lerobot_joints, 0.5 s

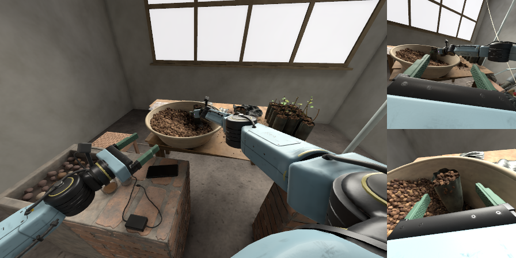R joints 72 31 -84 18 36 -11 55, 746 -558 103, 85 -37 -37, -39 -92 1, 110. L joints 57 26 -74 102 -21 0 82, 468 -113 222, 33 -94 10, -94 -33 0, 100. Torso joints 146. Camera 94 -51 498, 69 -48 -54, -57 -82 0
{"right_j1.pos": 72.4, "right_j2.pos": 31.5, "right_j3.pos": -84.2, "right_j4.pos": 18.0, "right_j5.pos": 36.2, "right_j6.pos": -10.9, "right_j7.pos": 54.8, "right_grip.pos": 100, "left_j1.pos": 56.6, "left_j2.pos": 26.0, "left_j3.pos": -74.0, "left_j4.pos": 102.2, "left_j5.pos": -21.4, "left_j6.pos": 0.4, "left_j7.pos": 82.2, "left_grip.pos": 91, "t1.pos": 145.7}

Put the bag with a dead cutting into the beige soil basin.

{"right_j1.pos": 73.9, "right_j2.pos": 47.9, "right_j3.pos": -86.2, "right_j4.pos": 51.2, "right_j5.pos": 20.1, "right_j6.pos": -26.7, "right_j7.pos": 74.3, "right_grip.pos": 100, "left_j1.pos": 56.6, "left_j2.pos": 26.0, "left_j3.pos": -74.0, "left_j4.pos": 102.3, "left_j5.pos": -21.5, "left_j6.pos": 0.4, "left_j7.pos": 82.2, "left_grip.pos": 91, "t1.pos": 145.9}
